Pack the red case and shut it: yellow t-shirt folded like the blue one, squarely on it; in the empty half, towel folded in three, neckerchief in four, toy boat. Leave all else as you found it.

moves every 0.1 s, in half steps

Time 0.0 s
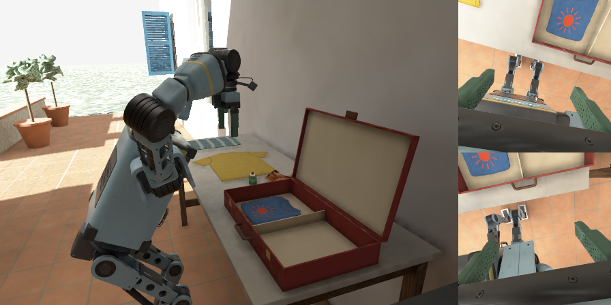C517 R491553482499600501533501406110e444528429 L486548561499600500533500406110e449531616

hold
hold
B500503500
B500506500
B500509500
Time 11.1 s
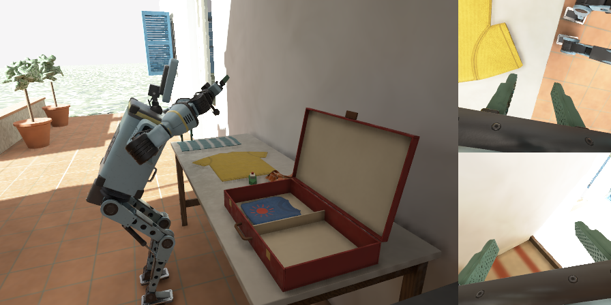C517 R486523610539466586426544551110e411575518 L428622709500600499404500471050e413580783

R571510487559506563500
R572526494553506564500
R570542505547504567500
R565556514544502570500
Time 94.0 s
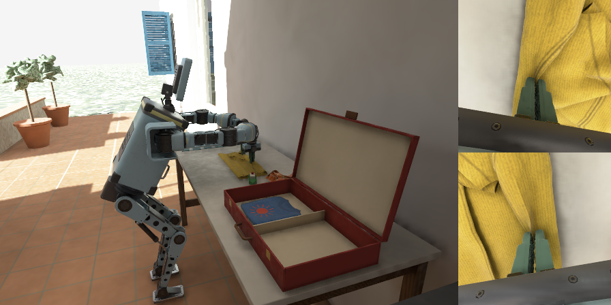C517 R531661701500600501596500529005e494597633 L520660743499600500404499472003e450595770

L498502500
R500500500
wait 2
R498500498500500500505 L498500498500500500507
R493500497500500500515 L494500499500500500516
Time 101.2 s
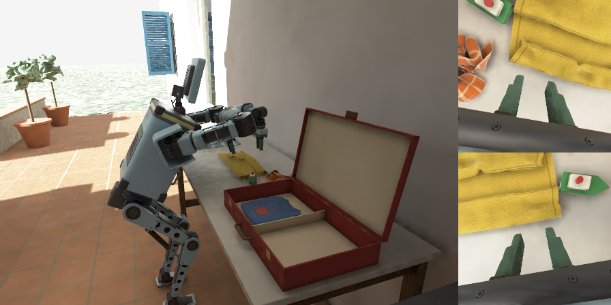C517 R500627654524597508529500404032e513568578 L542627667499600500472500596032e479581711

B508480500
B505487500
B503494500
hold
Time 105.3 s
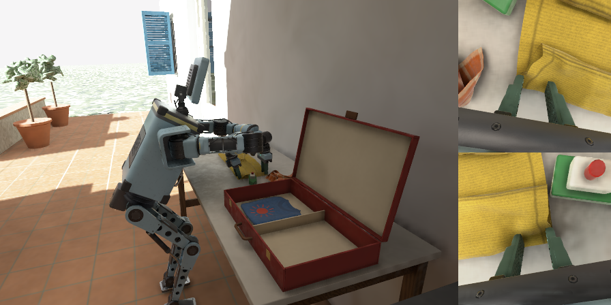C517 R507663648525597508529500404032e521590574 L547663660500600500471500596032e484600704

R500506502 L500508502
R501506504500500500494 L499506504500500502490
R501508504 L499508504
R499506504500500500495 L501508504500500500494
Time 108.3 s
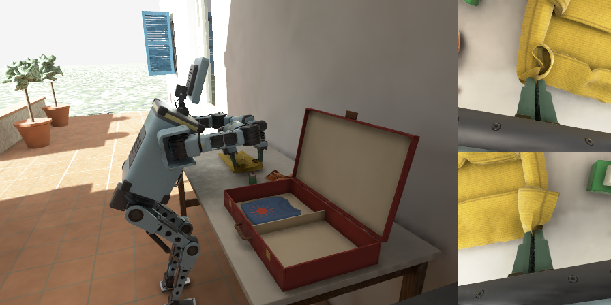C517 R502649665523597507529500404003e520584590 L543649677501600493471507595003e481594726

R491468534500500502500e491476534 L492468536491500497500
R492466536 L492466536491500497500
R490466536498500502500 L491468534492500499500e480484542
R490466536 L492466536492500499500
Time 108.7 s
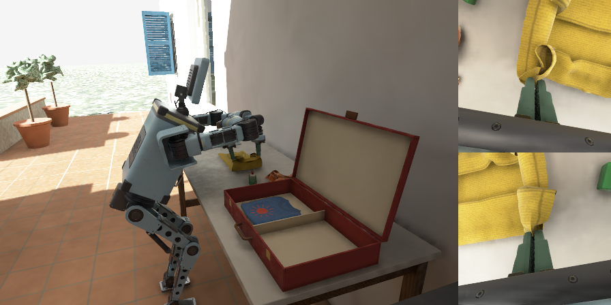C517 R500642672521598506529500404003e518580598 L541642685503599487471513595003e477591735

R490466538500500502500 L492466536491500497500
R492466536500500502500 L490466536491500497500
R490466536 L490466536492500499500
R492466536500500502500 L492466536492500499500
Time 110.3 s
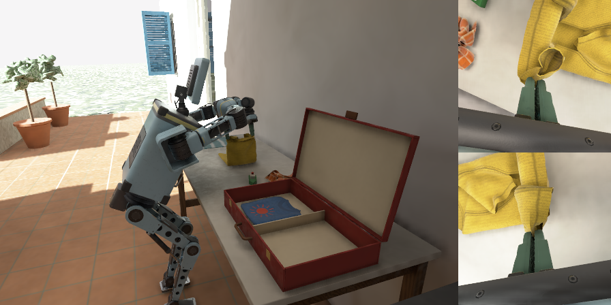C517 R493617698517598505529500404003e506569621 L534617710509594468473533590003e461585757

L499496504
R500500500
hold
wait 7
L502500498 B500501500
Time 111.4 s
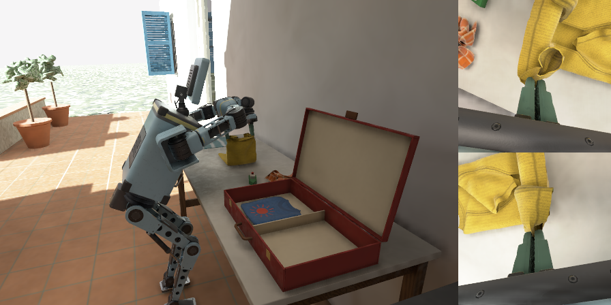C517 R493617698517598505529500404003e506569622 L534617711509594468473533590003e461585758

R502500498
R501500496 L501500496 B500502500
R501500494 L501500494 B500503500
R503500491 L503500491 B500505500
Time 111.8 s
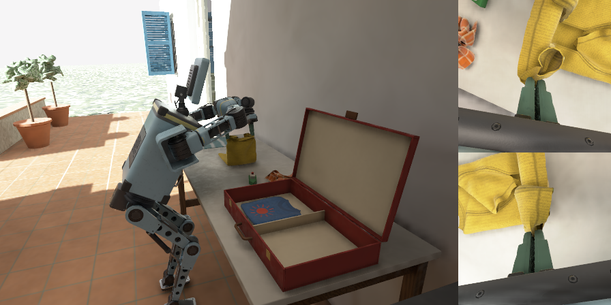C517 R493617698517598505529500404003e506569622 L534617710509594468473533590003e461585758

R503500491 L503500491 B500506500
R504500489 L504500489 B500506500
R504500487498500502500 L504500485 B500507500
R505500483 L505500483 B500508500
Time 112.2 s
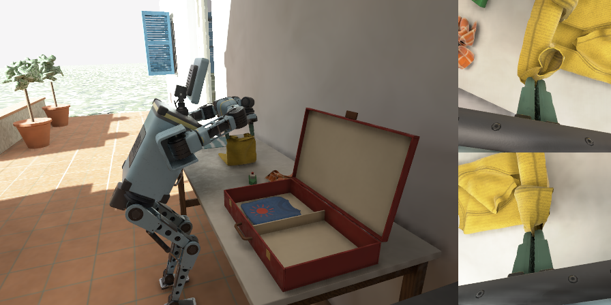C517 R493617698516599505529500404003e507569622 L534617710509594468473533590003e462585759

R505500483500500500500 L505500483 B500509500
R505500483 L505500483 B500509500
R505500481 L507500481 B500510500
R507500479 L507500479 B500511500
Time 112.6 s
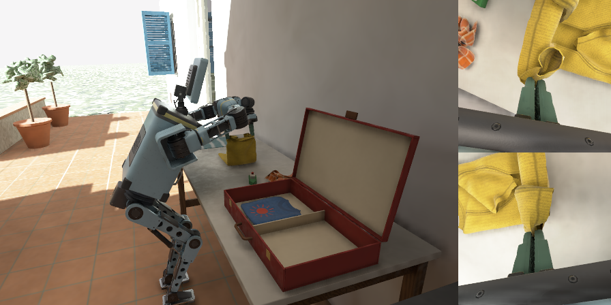C517 R493617698516599505529500404003e507569622 L534617710509594468473533590003e462585761

R506500477 L506500477e506490489 B500512500
R506500477 L506500477e510492486 B500513500
R508500474 L508498474e512494484 B500514500
R508502472 L508502474 B500514500
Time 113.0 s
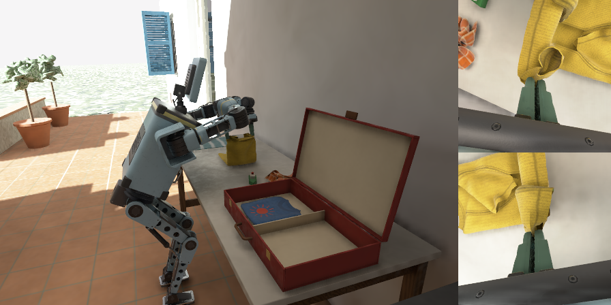C517 R493617698516599505529500404003e508569622 L534617710509594468473533590003e463584763

R510498472 L510498472 B500514500
R507502470 L509502470 B500515500
R509500470 L509500470 B500516500
R509500470 L507500470 B500516500
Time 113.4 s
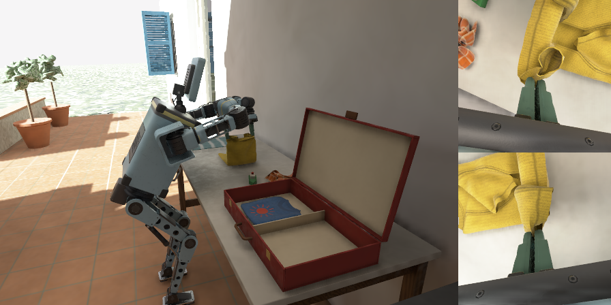C517 R493617698516599505529500404003e509569622 L534617710509594468473533590003e464584765

R509500470 L509500468 B500516500
R509500468e507498468 L509500466 B500516500
R511500466e505494469 L511500466 B500517500
R509500466 L511500468 B500518500
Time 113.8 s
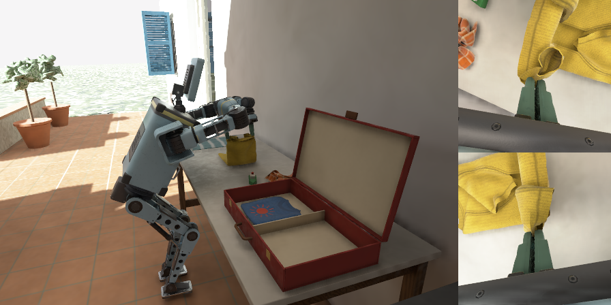C517 R493617698516599505529500404003e508569622 L534617710509594468473533590003e465584766

R509498468 L509498468 B500518500
R511500466 L509500468 B500518500
R511500466 L511500466e512494474 B500517500
R511500466 L511500466e510490474 B500517500
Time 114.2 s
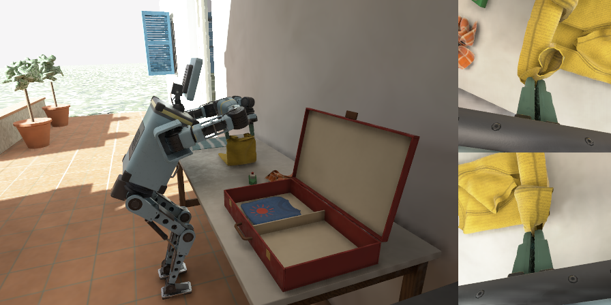C517 R493617698516599505529500404003e508570622 L534617710509594468473533590003e466583768

R509500466 L511500466 B500517500
R509500466 L511498466 B500518500
R509502468 L509502468 B500517500
R511500468 L509498468 B500517500
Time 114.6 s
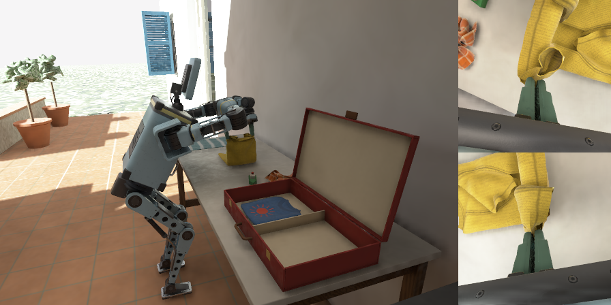C517 R493617698516599505529500404003e506570622 L534617710509594468473533590003e466582769

R511500468 L509498466 B500517500
R509498468 L509500468 B500517500
R509498470 L509500470 B500516500
R509500470 L509500470 B500515500
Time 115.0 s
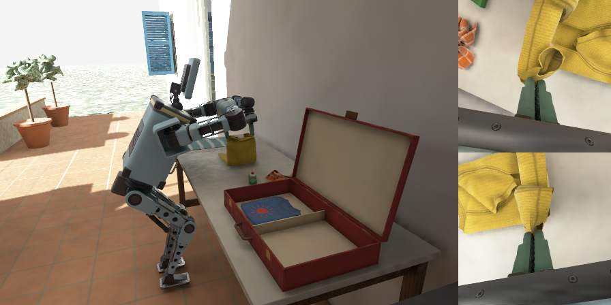C517 R493617698517599505529500404003e504571621 L534617711509594468473533590003e466582769

R509500468 L509500468 B500515500
R507500470 L509500470 B500515500
R508500474 L508500474 B500514500
R508500476 L506500477 B500514500
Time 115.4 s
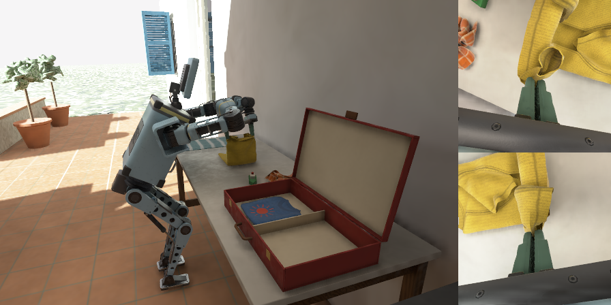C517 R493617698517598505529500404003e502572621 L534617710509594468473533590003e466582769

R508500474 L508500474 B500513500
R506500475e494498477 L508500476 B500512500
R507500479e494496477 L507500479 B500511500
R507500479 L505500479 B500511500
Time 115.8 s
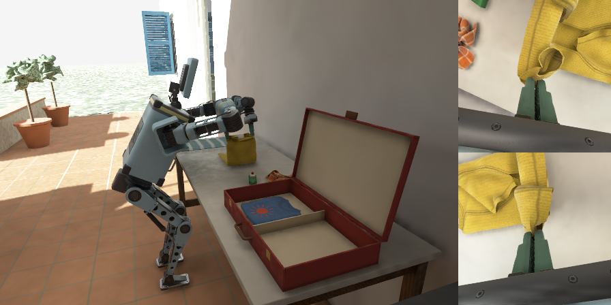C517 R493617698516599505529500404003e500573620 L534617710509594468473533590003e465581768

R505500481 L505500481 B500510500
R505500483 L505500483 B500509500
R506500485 L506500485 B500508500
R506500485 L504500485 B500507500
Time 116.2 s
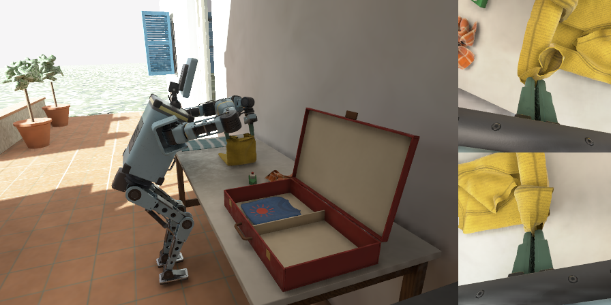C517 R493617698516599505529500404003e498573620 L534617710509594468473533590003e465581767

R502500488 L504500487 B500506500
R502500489 L502500489 B500506500
R503500491 L503500491 B500505500
R503500493 L503500493 B500504500
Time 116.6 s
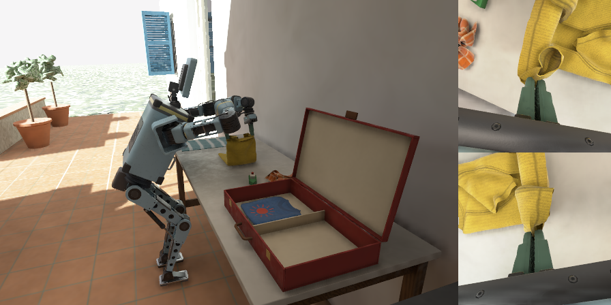C517 R493617698517598505529500404003e496574620 L534617711509594468473533590003e464581767

hold
R501500496 L501500496 B500501500
hold
hold
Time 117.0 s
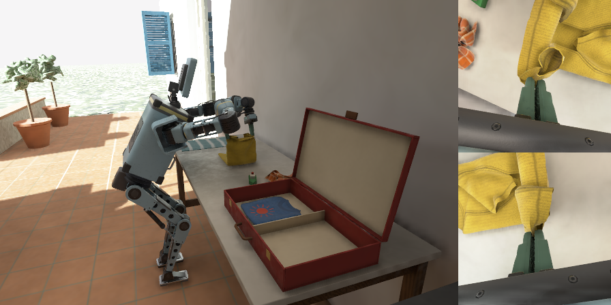C517 R493617698517598505529500404003e496574620 L534617710509594468473533590003e464581766

hold
hold
hold
R497500509496500499500 L498500511
R497502517493500497500 L493502521
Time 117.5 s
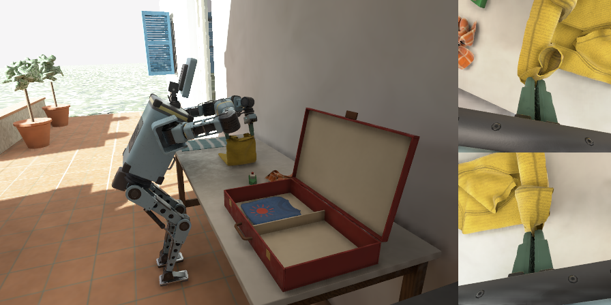C517 R493617699517598503529498404003e496574621 L534617712509594468473533590003e464581767

R496502523491500497500 L492502528
R495500521489500498500 L492502528498500498500
R493502521489500496500 L494504525
R494504523489500496500 L494508527
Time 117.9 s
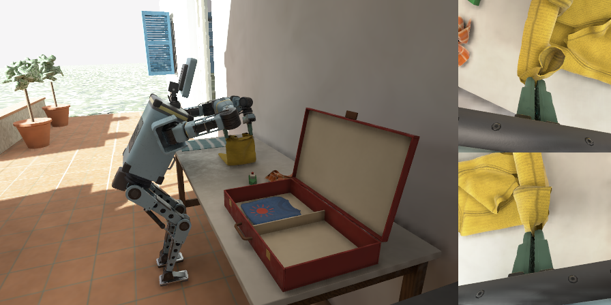C517 R492618704520598496529490405003e498571630 L532618717510594467473534590003e463583775

R494508525491500497500 L492514526498500500500
R494514527491500497500 L492518528496500499500
R494520525494500499500 L494522525496500499500
R492524528494500499500 L494524525496500499500
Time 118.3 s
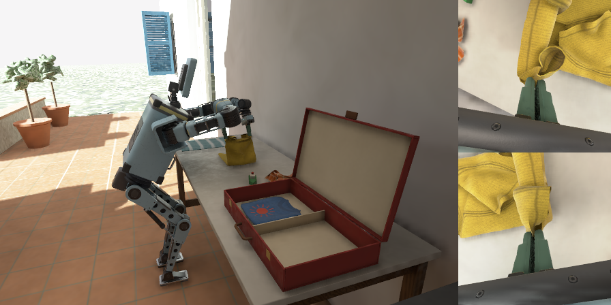C517 R490621709521597490529484405003e499571639 L531622723511593465473536589003e462586783

R492528528496500499500 L492528526496500499500
R493530530496500499500 L492528528496500499500
R493530530496500499500 L493530530494500499500e490520538
R493530530496500499500 L493530530e488516536
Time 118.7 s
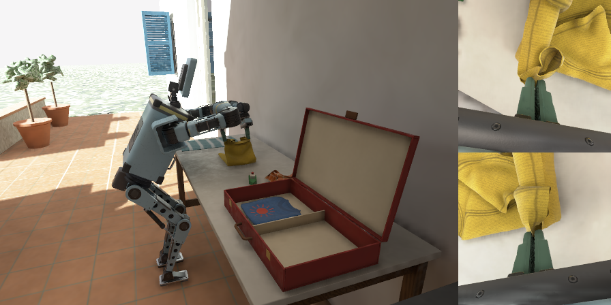C517 R489627716522597487528481406003e499573648 L529628729512592462473540588003e460591791

R491532530496500499500 L493530530496500499500
R491532532496500499500 L492532528496502499500
R491532532495500497500 L493530530494502499500
R493532532495500497500e493506546 L493532530
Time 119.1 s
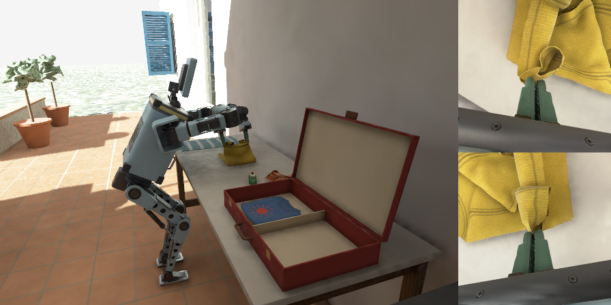C517 R487634722523596483528477407003e499576658 L527635735512590459474543587003e457596799

R491532532496500499500 L493530530496498499500
R493530532496500499500 L491530530496500499500
R493530530496500499500 L493528530496500499500
R493532530496500499500 L493530530496500499500
